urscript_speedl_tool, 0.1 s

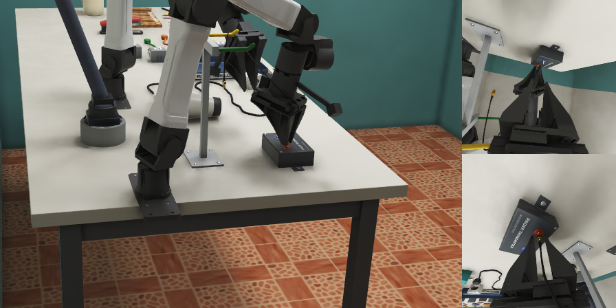R 146 579 1530, -19 98 10, -54 -2 -84, 20. L 63 513 1682, 37 59 -72, 89 1 46, 23. Camera 634, 2 38 93, 100 -4 0

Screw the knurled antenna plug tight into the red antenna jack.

speedl(in_tool([0.000, 0.000, 0.000, 0.00, 0.00, 0.00]), a=5) # right
rq_move(187) # right
speedl(in_tool([0.000, 0.000, 0.000, 0.00, 0.00, 0.00]), a=5) # left
rq_move(177) # left
